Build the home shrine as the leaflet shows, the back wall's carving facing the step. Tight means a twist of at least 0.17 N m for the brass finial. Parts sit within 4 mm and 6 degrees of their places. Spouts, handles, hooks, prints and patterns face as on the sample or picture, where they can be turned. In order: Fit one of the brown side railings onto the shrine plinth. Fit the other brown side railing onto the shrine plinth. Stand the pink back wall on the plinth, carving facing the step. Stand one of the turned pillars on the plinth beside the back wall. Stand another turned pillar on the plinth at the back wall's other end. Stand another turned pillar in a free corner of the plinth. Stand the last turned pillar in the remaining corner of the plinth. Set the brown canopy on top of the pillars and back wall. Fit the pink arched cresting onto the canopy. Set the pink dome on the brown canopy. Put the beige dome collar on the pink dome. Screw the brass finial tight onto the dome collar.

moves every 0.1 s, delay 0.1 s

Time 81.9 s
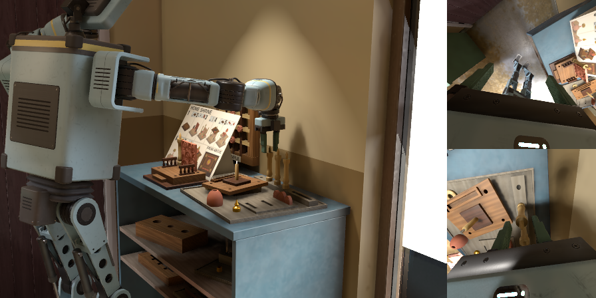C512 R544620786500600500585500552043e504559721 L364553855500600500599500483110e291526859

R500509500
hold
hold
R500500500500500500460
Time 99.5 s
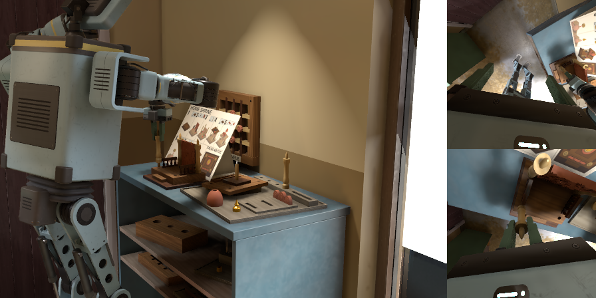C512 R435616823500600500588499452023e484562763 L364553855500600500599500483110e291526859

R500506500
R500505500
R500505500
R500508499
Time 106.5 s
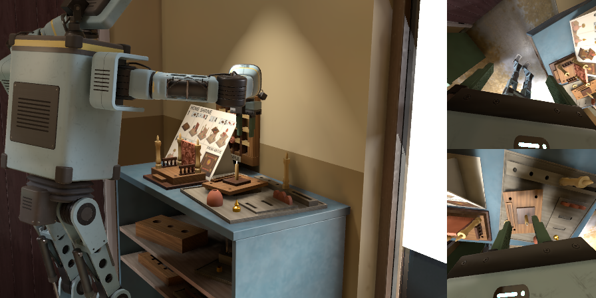C512 R524603777500600500577500436043e506553703 L364554856500600500599500483110e291526858

R548500477500503500500e500496494
R548500477500503499500e500495497
R546500478500503499500
R541502480500503499500
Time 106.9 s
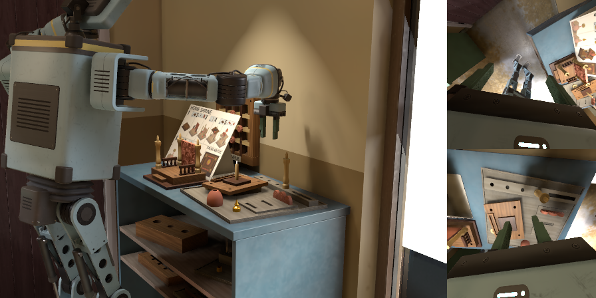C512 R545602766499600500574501433043e506551700 L364553856500600500599500483110e291526858

R531512485
R522520490499501499500
R511521495
R503515499
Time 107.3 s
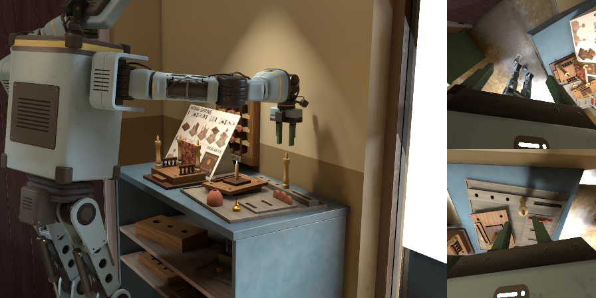C512 R556607761499600500572500431043e506553702 L364554855500600500599500483110e291526858

R499508500
hold
hold
hold
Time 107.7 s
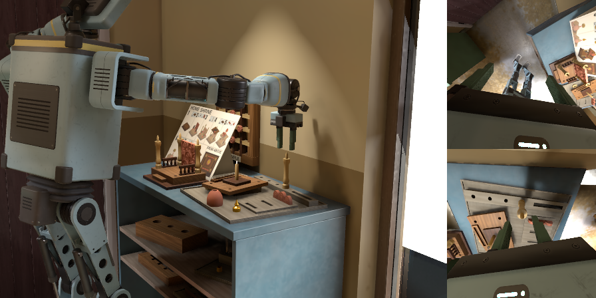C512 R557611760500600500572500431043e506554702 L364553855500600500599500483110e291526858

hold
R502509500
R503518500
R502526500
R500527500501501500500
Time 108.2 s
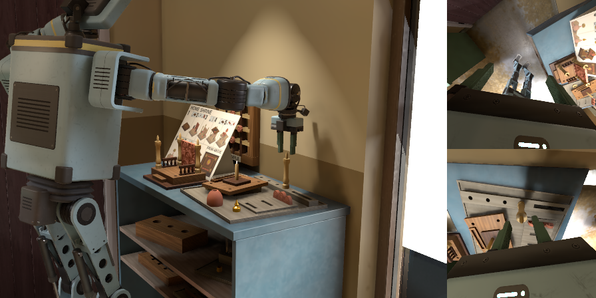C512 R557616760500600500572500431043e506556703 L364554856500600500599500483110e291526858

R500524500
R500517500500500500500
R500509500
hold
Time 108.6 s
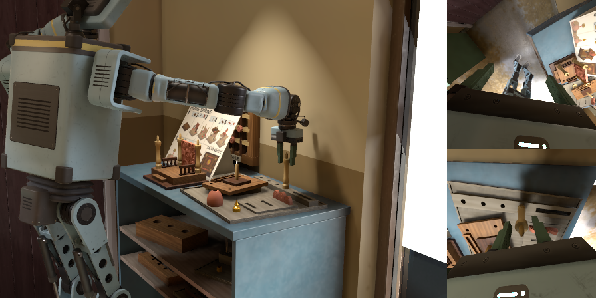C512 R557626760500600500572500430043e505560704 L364554855500600500599500483110e291526858

R500500500
R500500500500500500460
R500500500500500500460
R500500500500500500463
hold
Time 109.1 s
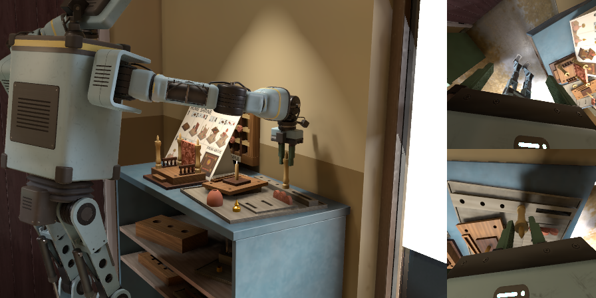C512 R557626760500600500572500430025e505560705 L364554855500600500599500483110e291526858

hold
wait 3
R500491500
R499480500e502489496
R495472501
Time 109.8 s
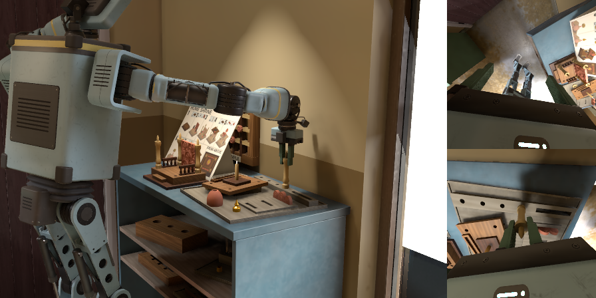C512 R557625760500600500572500430023e505560704 L364554856500600500599500483110e291526858

R489470503
R479471506
R469476508
R461478510500500501500
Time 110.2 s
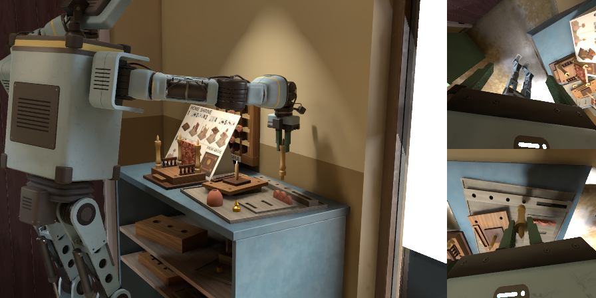C512 R553612762500600500572500430023e506554700 L364553855500600500599500483110e291526859

R457477512
R454476513
R453475513e500491496
R453476513e500491499
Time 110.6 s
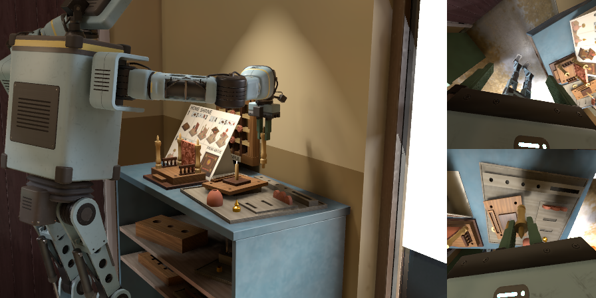C512 R535602767500600500572500431023e505552695 L364554855500600500599500483110e291526859

R453478513e501493504
R452486513
R451496513
R450503514
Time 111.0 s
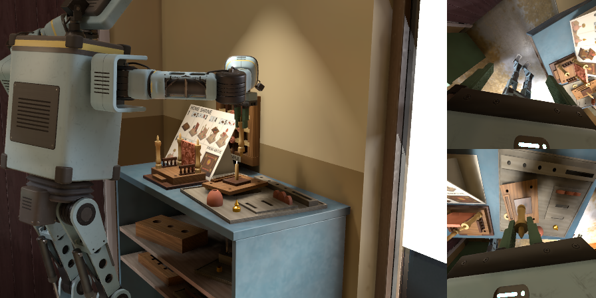C512 R517593771501600500572500431023e505549696 L364554856500600500599500483110e292526859

R449509514
R449511513
R449512513e500504521
R451512513e500503525
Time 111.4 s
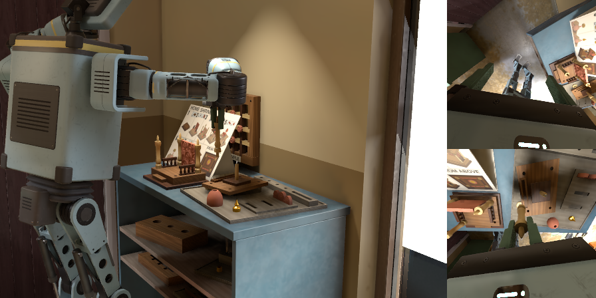C512 R495595778501600500572499430023e506551703 L364554855500600500599500483110e292526859

R450511514
R450513513500500501500
R451510513
R455512512
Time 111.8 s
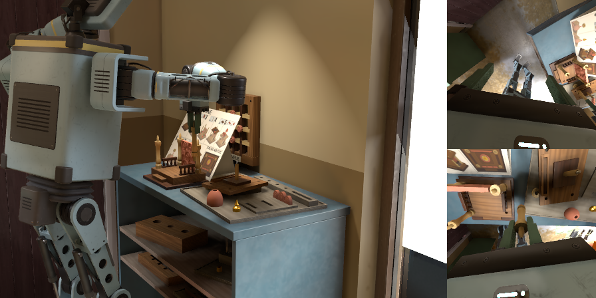C512 R471601784501600500572500430023e506554716 L364554856500600500599500483110e292526859

R462513510
R473520508
R485526507e495511513
R496523504
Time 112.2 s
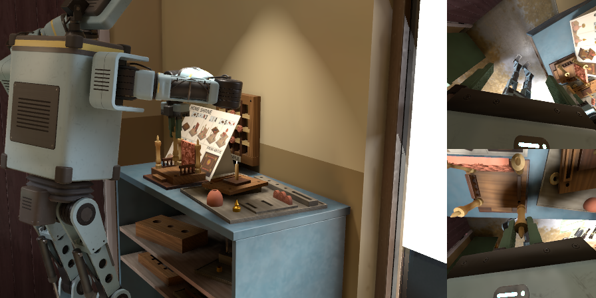C512 R454608789500600500572500430023e503558729 L364554856500600500599500483110e291526859

R501516502
R501508501
hold
hold
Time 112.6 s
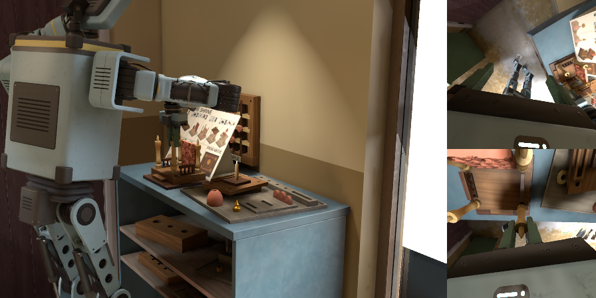C512 R454615790500600500572500430023e502561730 L364554855500600500599500483110e291526859

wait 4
R501500500
R503502501
R504503501
R503504500
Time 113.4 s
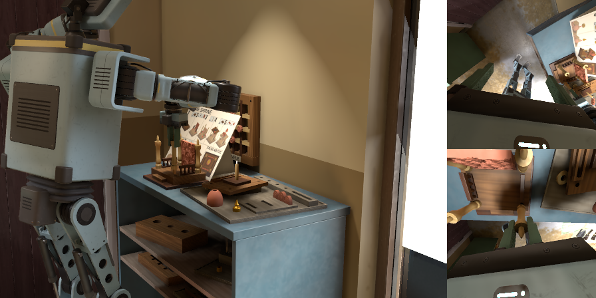C512 R454615791500600501572500430023e502562730 L364554856500600500599500483110e291526859

R501505500
R500505500
R500505500
R500505500
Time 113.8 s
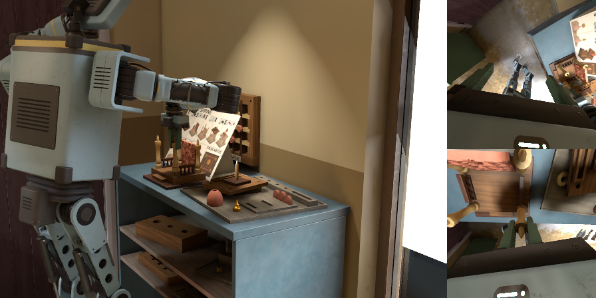C512 R455617791500600500572500430023e502562729 L364554856500600500599500483110e291526859

R500506500
R500507500
R500508499
R500510499
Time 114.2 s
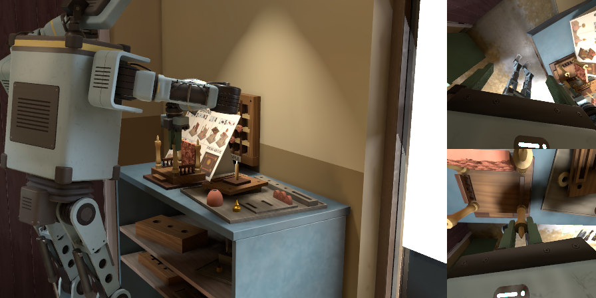C512 R455619791500600501572500430023e502563729 L364554855500600500599500483110e291526859

R500511499
R500512499499500500500
R500512498
R500513498
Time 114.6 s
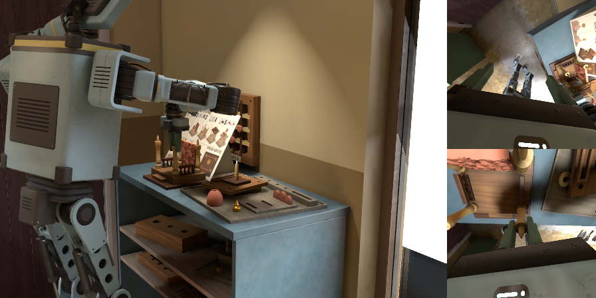C512 R455620791500600501572500430023e502564729 L364554855500600500599500483110e291526859

R500513498
R500513498
R500513498
R500514497
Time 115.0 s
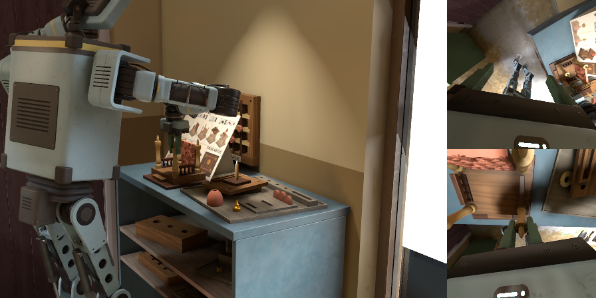C512 R455622791501600501572500430023e501565729 L364554855500600500599500483110e291526859

R500516497
R500518497
R500518497
R501500501500500500500 L501500501
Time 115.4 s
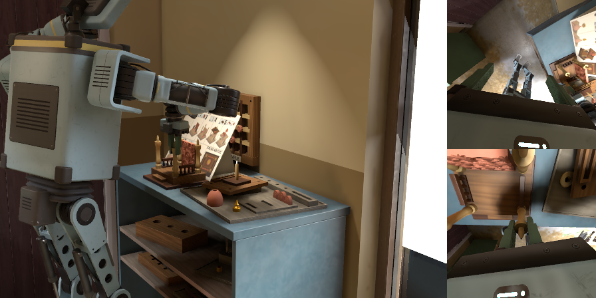C512 R455623791501600501572500430023e501565729 L364554855500600500599500483110e291526859

R501500499499500500500
hold
hold
hold
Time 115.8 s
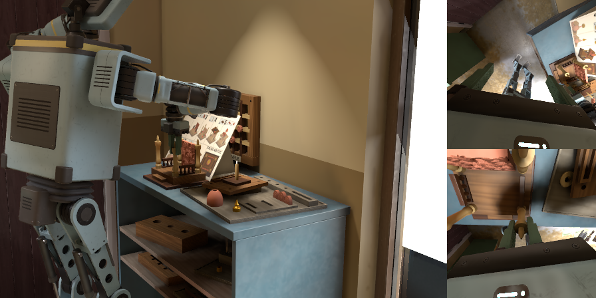C512 R455623791500600501572500430023e502566729 L364554856500600500599500483110e291526859

L501501500
hold
R500502498499499500500
R500506497
